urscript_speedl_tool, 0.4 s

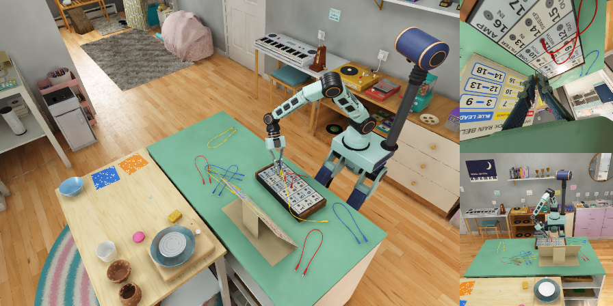R 197 1178 1099, 11 78 -61, 99 -1 17, 8. Base. Camera 1342, -4 68 73, 100 6 0

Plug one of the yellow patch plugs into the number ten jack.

speedl(in_tool([0.094, -0.026, 0.084, -0.01, -0.23, -0.02]), a=5)
rq_move(255)
set_base([0.000, 0.000, 0.000])
